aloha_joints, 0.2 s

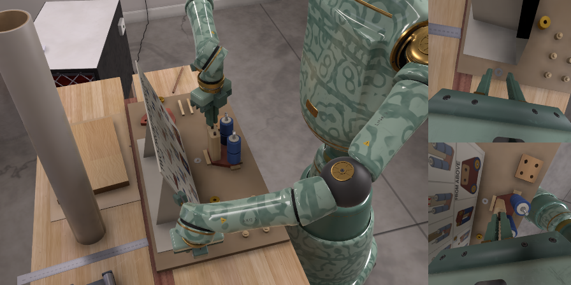R joints 85 27 -99 106 -131 98 -65, 406 -91 149, 1 -2 -100, -90 -43 0, 7. L joints 69 30 -84 51 122 -80 -58, 558 225 57, -4 -35 -93, -100 9 0, 32. Torso joints 442. Base. Camera 679 791 959, -21 -68 -70, -94 33 -3
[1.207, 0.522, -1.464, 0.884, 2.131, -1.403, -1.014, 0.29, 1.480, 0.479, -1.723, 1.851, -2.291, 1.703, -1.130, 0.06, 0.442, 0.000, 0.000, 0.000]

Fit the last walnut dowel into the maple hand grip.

[1.207, 0.523, -1.464, 0.885, 2.131, -1.403, -1.014, 0.29, 1.466, 0.478, -1.729, 1.844, -2.301, 1.689, -1.126, 0.00, 0.442, 0.000, 0.000, 0.000]
